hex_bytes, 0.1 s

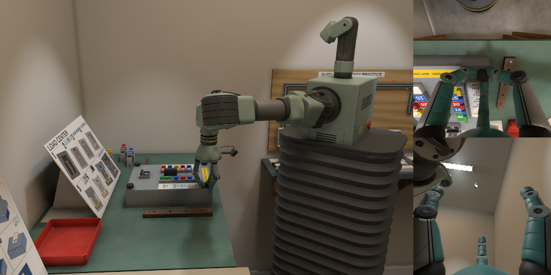R 457 259 1545, -8 -99 -13, -47 -7 88, 142, tips 0 -82 147, 71 41 147, -71 41 147. L 10 520 1176, 0 100 0, 56 0 -83, 18, tips 0 17 145, 12 -11 145, -17 -4 146. Base. Camera 604, 0 29 96, 100 -1 0

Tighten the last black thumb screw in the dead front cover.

800800800800800800000800800800800800800800800800800800800800800800E0D7F381281C8008008008017F080D800800800
